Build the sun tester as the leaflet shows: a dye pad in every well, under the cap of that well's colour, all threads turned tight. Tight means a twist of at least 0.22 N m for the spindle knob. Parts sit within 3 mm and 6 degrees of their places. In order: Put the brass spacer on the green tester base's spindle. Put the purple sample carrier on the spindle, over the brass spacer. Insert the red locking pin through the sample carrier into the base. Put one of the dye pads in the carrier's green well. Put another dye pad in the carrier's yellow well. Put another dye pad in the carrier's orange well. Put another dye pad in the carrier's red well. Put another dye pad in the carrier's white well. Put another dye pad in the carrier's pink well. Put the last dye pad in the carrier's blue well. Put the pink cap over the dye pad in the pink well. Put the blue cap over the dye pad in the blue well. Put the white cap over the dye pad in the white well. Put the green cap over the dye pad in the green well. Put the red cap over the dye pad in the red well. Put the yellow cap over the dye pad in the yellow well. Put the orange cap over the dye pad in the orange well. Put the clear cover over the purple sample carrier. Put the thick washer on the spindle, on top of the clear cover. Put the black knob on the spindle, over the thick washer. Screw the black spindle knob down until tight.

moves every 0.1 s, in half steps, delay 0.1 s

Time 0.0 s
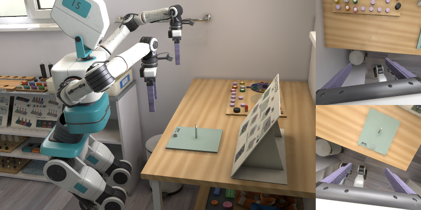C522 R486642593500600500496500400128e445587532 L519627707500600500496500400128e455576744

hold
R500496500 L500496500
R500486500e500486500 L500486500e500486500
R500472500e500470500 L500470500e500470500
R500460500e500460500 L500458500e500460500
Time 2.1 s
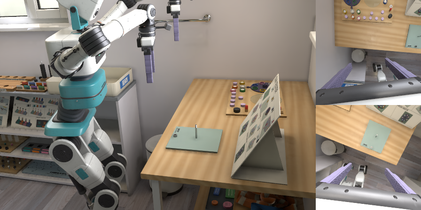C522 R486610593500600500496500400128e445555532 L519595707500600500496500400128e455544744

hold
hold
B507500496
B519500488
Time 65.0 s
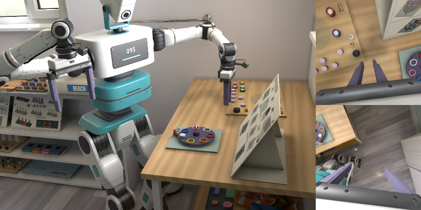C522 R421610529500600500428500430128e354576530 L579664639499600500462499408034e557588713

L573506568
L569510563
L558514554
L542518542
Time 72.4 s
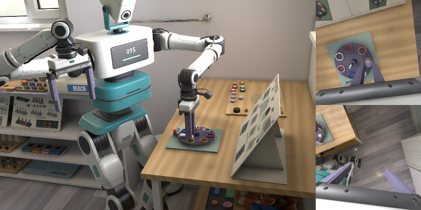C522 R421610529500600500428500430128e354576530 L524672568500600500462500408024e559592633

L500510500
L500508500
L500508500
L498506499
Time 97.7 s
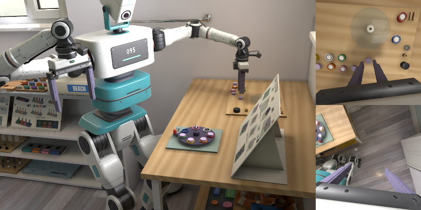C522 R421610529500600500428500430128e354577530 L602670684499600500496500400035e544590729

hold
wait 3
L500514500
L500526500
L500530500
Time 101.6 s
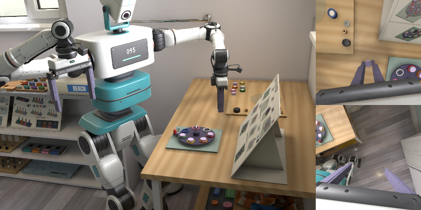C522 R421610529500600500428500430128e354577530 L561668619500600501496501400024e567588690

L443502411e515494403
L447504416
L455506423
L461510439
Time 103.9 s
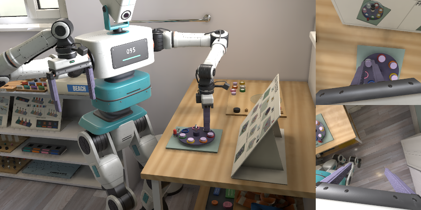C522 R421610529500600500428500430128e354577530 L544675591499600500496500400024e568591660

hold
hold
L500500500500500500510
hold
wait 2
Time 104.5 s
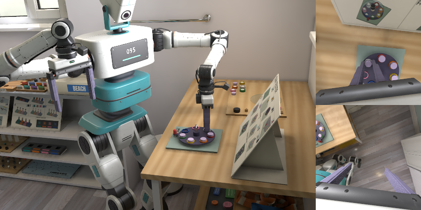C522 R421610529500600500428500430128e354577530 L544675591499600500496500400034e568591660

L501490503
L502472504
L510466521
L523474548
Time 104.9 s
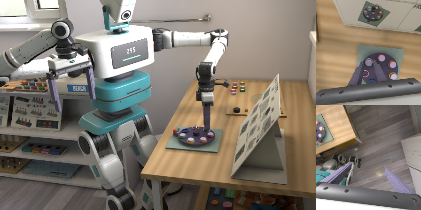C522 R421610529500600500428500430128e354577530 L545670593500600500496500400034e569589663

L535484575
L541492588e496490598
L544496595e489492605
L545498596e481500607
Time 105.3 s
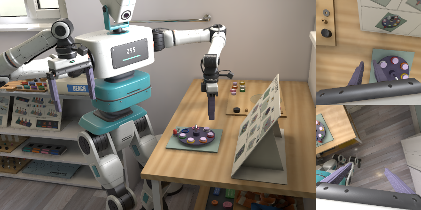C522 R421610529500600500428500430128e354577530 L553668611500600499496499400034e568587685

L547500597e473502601
L544500598
L545500596
L547500597
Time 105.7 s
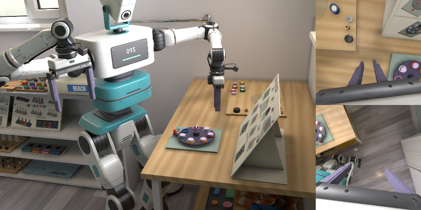C522 R421610529500600500428500430128e354577530 L562668631499600499496499400034e563588702

L547500597
L544500598
L544500598
L545500596
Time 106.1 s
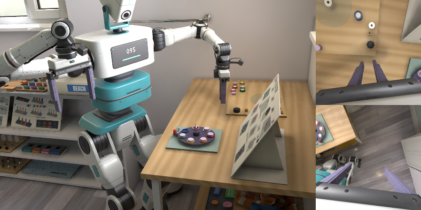C522 R421610529500600500428500430128e354577530 L574668655499600499496499400034e548589725

L547502597e446508546
L547502597e452510541
L545500596e458508532
L545500596e465504525
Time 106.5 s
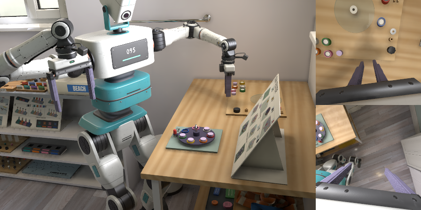C522 R421610529500600500428500430128e354577530 L583668674499600499496499400034e539591733

L543502592e471502519
L540504585e476504515
L536504573
L529506559
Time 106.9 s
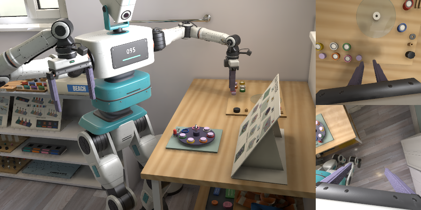C522 R421610529500600500428500430128e354577530 L593669696499600499496499400034e532592738

L519508541
L509508523
L503506509
L503502502
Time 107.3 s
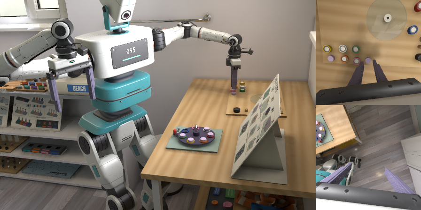C522 R421610529500600500428500430128e354577530 L596670702499600500496500400034e531591738

hold
hold
hold
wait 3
L498512499
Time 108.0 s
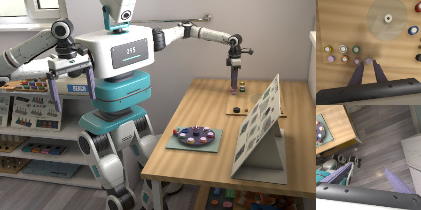C522 R421610529500600500428500430128e354577530 L596670702499600500496500400034e531591738

L498524499
L500530500
L500528500
L500522500
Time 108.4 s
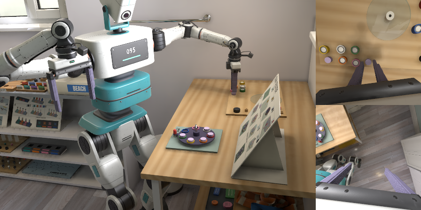C522 R421610529500600500428500430128e354577530 L596676701499600500496500400034e533591737

L500516500
L500510500
L500506500
hold
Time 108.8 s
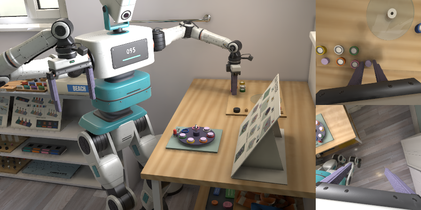C522 R421610529500600500428500430128e354577530 L596679701499600500496500400034e533591737

hold
L500500500500500500482
hold
hold
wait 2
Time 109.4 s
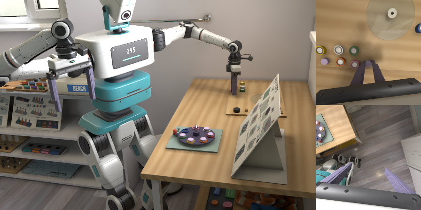C522 R421610529500600500428500430128e354577530 L596679701499600500496500400024e533591737

hold
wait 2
L498484496500500500490
L491468487
L481460471e488504507
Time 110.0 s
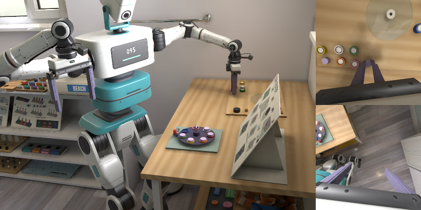C522 R421610529500600500428500430128e354577530 L595675700500600500496500400024e532591737

L471462453e492506505
L461470435e504502498
L453480422e512498493
L449490417e515500491
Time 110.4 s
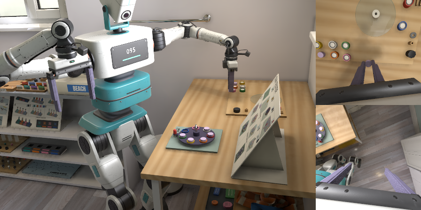C522 R421610529500600500428500430128e354577530 L587668686500600500496500400024e532591737

L449496417
L449498417
L448500414
L448500414
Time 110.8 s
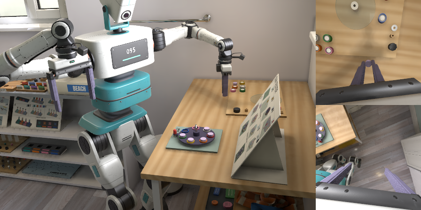C522 R421610529500600500428500430128e354577530 L575668668500600501496501400024e539590733

L449500417
L449500417
L449500417
L449500417
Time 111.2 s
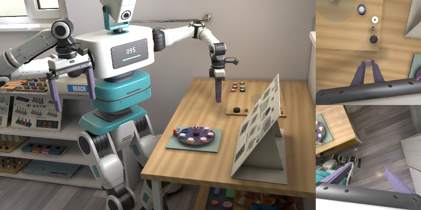C522 R421610529500600500428500430128e354577530 L565668651500600501496501400024e548590725

L450500415
Re500500500 L450500415e553490418
L449500417
L450498415
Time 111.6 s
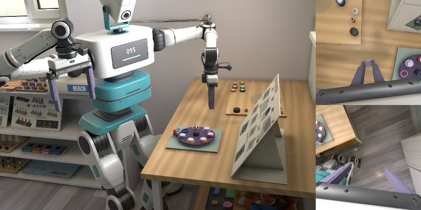C522 R421610529500600500428500430128e354577530 L554668633500600501496501400024e560588708

L447502416
L449502417
L449502417e518494395
L453504422e510496399
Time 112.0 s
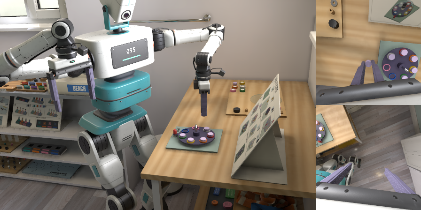C522 R421610529500600500428500430128e354577530 L541668611500600501496501400024e569587679

L457504430
L465508444
L474512459
L486510474
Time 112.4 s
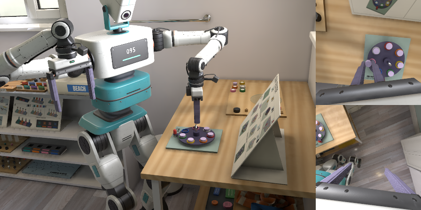C522 R421610529500600500428500430128e354577530 L533670600500600501496501400024e569588665

L493508488
hold
L500502500
hold
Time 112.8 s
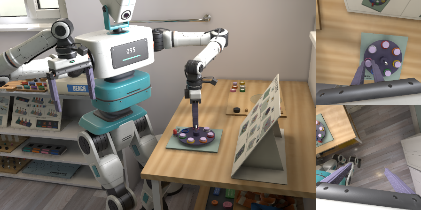C522 R421610529500600500428500430128e354577530 L532671597499600500496500400024e569589661

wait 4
L502504501
L502508501
L502510501
L500510500
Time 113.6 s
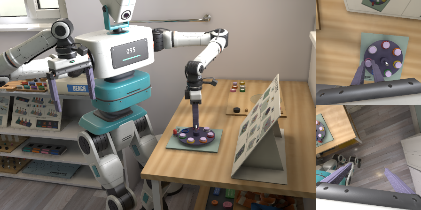C522 R421610529500600500428500430128e354577530 L532672597499600500496500400024e569590661

L500508500
L500508500
L500508500
L500506500
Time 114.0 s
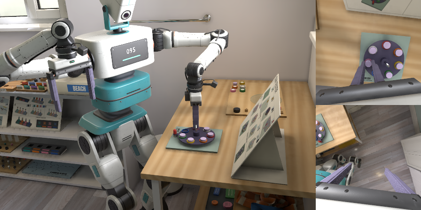C522 R421610529500600500428500430128e354577530 L532674597499600500496500400024e569591661

hold
hold
hold
L500500500500500500510
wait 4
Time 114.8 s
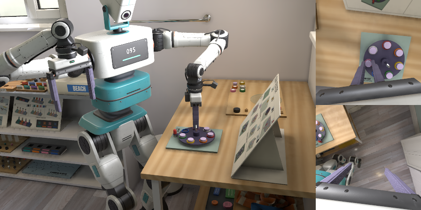C522 R421610529500600500428500430128e354577530 L532675597499600500496500400024e569591661

hold
L499490502
L501474503
L510468518501498498500
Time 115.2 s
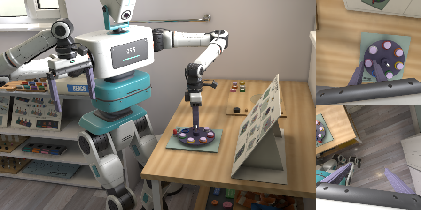C522 R421610529500600500428500430128e354577530 L532674597499600500496500400034e569591661

L523474546499496497500
L536484569499494497500
L544492583501492498500
L545496589501490498500
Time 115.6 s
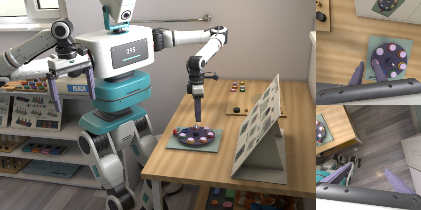C522 R421610529500600500428500430128e354577530 L538668609501600500500500400034e569588679

L546498591502490497500e478494612
L547500593502490497503e468496608
L548500591502490497500
L546500591502490497500
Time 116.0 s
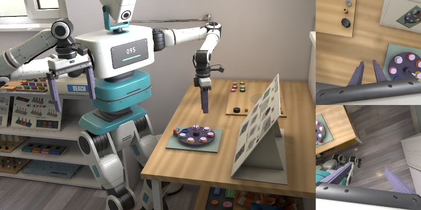C522 R421610529500600500428500430128e354577530 L549668629503600500507500400034e562588705

L546500591500490496500
L547500590500492496500
L548500591502492497500
L547500593502490497500
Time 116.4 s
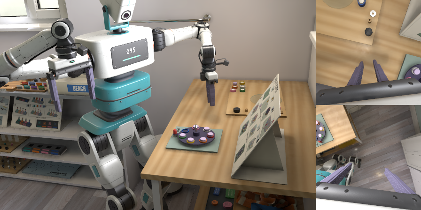C522 R421610529500600500428500430128e354577530 L559668650506600500514499401037e547590726

L546500591502490497500
L547500590503490495500e434512548
L548502591503490495500
L548502591502490497500
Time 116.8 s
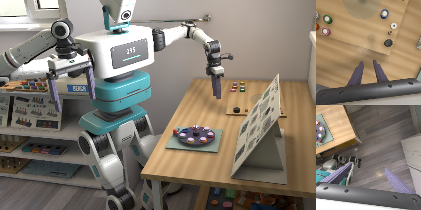C522 R421610529500600500428500430128e354577530 L568668668508600501521500402037e535591736

L546500591502490497500
L547498590502490497500e454502523
L548500591502490497500e463504517
L548500591502490497500e471504512
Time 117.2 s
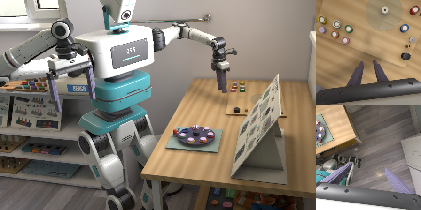C522 R421610529500600500428500430128e354577530 L580668690510599503529500404037e521592743

L547500593502490497500e478506508
L546500591503490495500e485504505
L547500590503490495500e491500503
L548500591502490497500e500500500
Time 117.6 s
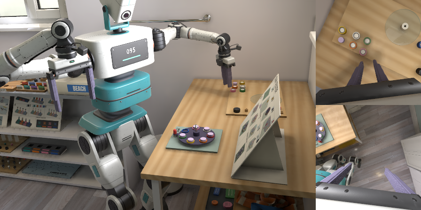C522 R421610529500600500428500430128e354577530 L589668709512599504535500406037e518593744

L548500591502490497500e507502497
L546500587503492495500e509502497
L542502582503492495500e512498496
L536504569502492497500e516502494
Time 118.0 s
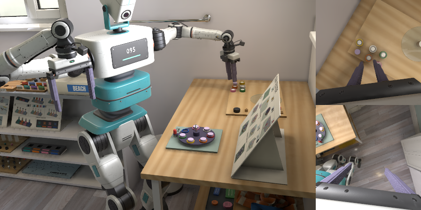C522 R421610529500600500428500430128e354577530 L600668729513599506542500409037e518593744

L530504553502494497500e516502494
L521506537
L510506521503498499500
L505504508
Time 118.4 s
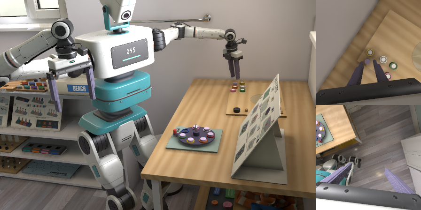C522 R421610529500600500428500430128e354577530 L607669742515599507546500411037e522593742

hold
hold
L500500500
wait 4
L500512500
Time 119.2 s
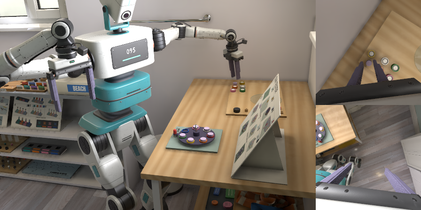C522 R421610529500600500428500430128e354577530 L607670742515599508546500411037e523593742

L498524499
L499528497
L500528500
L500522500
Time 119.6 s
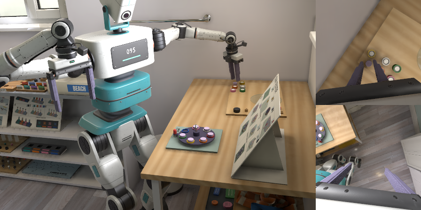C522 R421610529500600500428500430128e354577530 L607674742515599508546501411037e523593742

L500516500
L500510500
L500506500
hold
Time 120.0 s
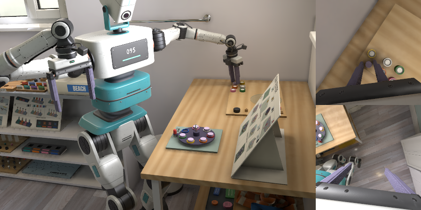C522 R421610529500600500428500430128e354577530 L607678742515599508546500411037e524594742

L500502500
L500500500500500500479
hold
L500500500
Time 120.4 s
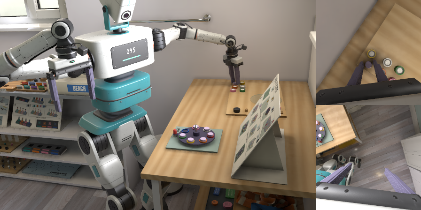C522 R421610529500600500428500430128e354577530 L607678742515599508546500411034e524594742

hold
hold
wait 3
L499484494e489506502
L495466485
